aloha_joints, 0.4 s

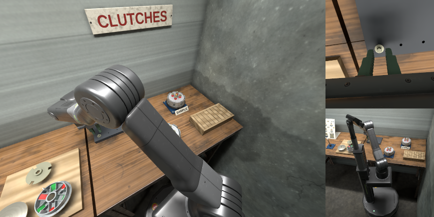R joints -116 52 60 0 69 40, -152 593 917, 0 0 -100, 97 -25 0, 22. Torso joints 432. Base. Head 50 45. Camera -120 66 1476, 46 54 -71, 77 -64 0
[-2.017, 0.899, 1.041, 0.003, 1.199, 0.696, 0.20, 0.432, 0.000, 0.000, 0.000, 0.873, 0.784]

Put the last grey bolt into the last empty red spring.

[-2.018, 0.907, 1.033, 0.002, 1.202, 0.637, 0.20, 0.432, 0.000, 0.000, 0.000, 0.873, 0.783]
